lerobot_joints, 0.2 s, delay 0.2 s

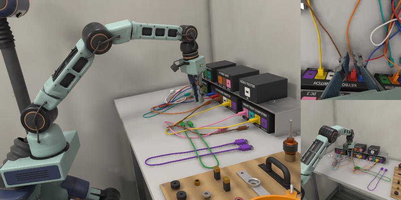R joints 1 42 26 64 -15 71 -14, 650 155 48, 11 8 -99, -58 82 0, 13. Torso joints 145. Base. Camera 464 -976 444, -2 95 -32, 99 -3 -14
{"j1.pos": 1.2, "j2.pos": 41.8, "j3.pos": 25.8, "j4.pos": 63.8, "j5.pos": -15.4, "j6.pos": 70.5, "j7.pos": -13.5, "grip.pos": 9, "t1.pos": 144.8, "forward.pos": 0.0, "left.pos": 0.0, "turn_left.pos": 0.0}

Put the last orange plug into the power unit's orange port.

{"j1.pos": 2.7, "j2.pos": 42.9, "j3.pos": 27.4, "j4.pos": 66.8, "j5.pos": -17.0, "j6.pos": 66.9, "j7.pos": -13.0, "grip.pos": 9, "t1.pos": 144.7, "forward.pos": 0.2, "left.pos": 0.0, "turn_left.pos": 0.0}
